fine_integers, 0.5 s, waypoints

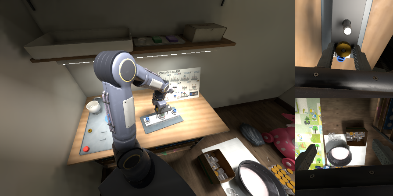R 326 -345 341, 0 0 -100, 47 88 0, 110. L 390 286 175, 0 0 -100, -43 -90 0, 36. Base. Head 43 47. Camera 30 54 749, 50 46 -73, 68 -73 0
32620,-34490,34145,-7645,-30435,48,11000,39046,28589,17472,-30615,6969,-4,3640,0,0,0,7496,8241

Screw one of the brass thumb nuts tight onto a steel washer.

32622,-34466,34158,-7646,-30440,46,11000,39062,28624,17371,-31275,2903,38,2540,-5,-2,-4,7486,8240
